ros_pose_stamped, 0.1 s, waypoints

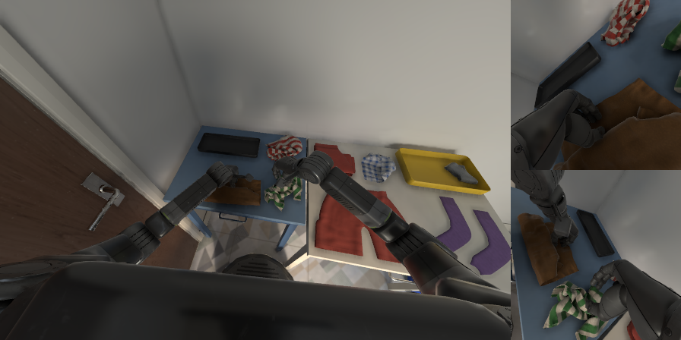R 428 -64 903, 0 0 -100, 82 57 0, 29, tips 15 25 124, 23 69 125, 6 69 125, -10 40 66, -21 39 60. L 463 142 785, -8 1 -100, -100 2 8, 14, tips 15 -32 124, 21 -60 125, 4 -61 125, -13 -63 122, -28 -64 109. Base. Head 5 55. Camera 62 6 1477, 57 5 -82, 9 -100 0
right_pose: {position: {x: 0.4282, y: -0.0643, z: 0.9030}, orientation: {x: 0.462, y: 0.887, z: -0.001, w: 0.001}}
right_gripper: {position: 0.0286}
right_thumb: {thumb_x: 0.0150, thumb_y: 0.0250, thumb_z: 0.1243}
right_index: {index_x: 0.0234, index_y: 0.0686, index_z: 0.1253}
right_middle: {middle_x: 0.0064, middle_y: 0.0686, middle_z: 0.1250}
right_ring: {ring_x: -0.0102, ring_y: 0.0402, ring_z: 0.0663}
right_little: {little_x: -0.0213, little_y: 0.0393, little_z: 0.0599}
left_pose: {position: {x: 0.4634, y: 0.1417, z: 0.7853}, orientation: {x: 0.698, y: -0.715, z: -0.031, w: 0.026}}
left_gripper: {position: 0.0136}
left_thumb: {thumb_x: 0.0151, thumb_y: -0.0320, thumb_z: 0.1242}
left_index: {index_x: 0.0209, index_y: -0.0600, index_z: 0.1247}
left_middle: {middle_x: 0.0043, middle_y: -0.0613, middle_z: 0.1248}
left_ring: {ring_x: -0.0127, ring_y: -0.0627, ring_z: 0.1217}
left_little: {little_x: -0.0277, little_y: -0.0642, little_z: 0.1094}
base: {forward: 0.0000, left: 0.0000, turn_left: 0.000}
head: {pan: 0.087, tilt: 0.958}

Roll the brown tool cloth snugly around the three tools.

right_pose: {position: {x: 0.4289, y: -0.0647, z: 0.9026}, orientation: {x: 0.459, y: 0.889, z: 0.001, w: 0.001}}
right_gripper: {position: 0.0294}
right_thumb: {thumb_x: 0.0149, thumb_y: 0.0247, thumb_z: 0.1242}
right_index: {index_x: 0.0235, index_y: 0.0684, index_z: 0.1255}
right_middle: {middle_x: 0.0059, middle_y: 0.0692, middle_z: 0.1251}
right_ring: {ring_x: -0.0103, ring_y: 0.0404, ring_z: 0.0655}
right_little: {little_x: -0.0209, little_y: 0.0393, little_z: 0.0600}
left_pose: {position: {x: 0.4647, y: 0.1416, z: 0.7826}, orientation: {x: 0.698, y: -0.715, z: -0.033, w: 0.027}}
left_gripper: {position: 0.0249}
left_thumb: {thumb_x: 0.0151, thumb_y: -0.0280, thumb_z: 0.1242}
left_index: {index_x: 0.0208, index_y: -0.0692, index_z: 0.1256}
left_middle: {middle_x: 0.0033, middle_y: -0.0675, middle_z: 0.1259}
left_ring: {ring_x: -0.0127, ring_y: -0.0658, ring_z: 0.1217}
left_little: {little_x: -0.0277, little_y: -0.0682, little_z: 0.1094}
base: {forward: 0.0001, left: 0.0000, turn_left: 0.000}
head: {pan: 0.086, tilt: 0.953}
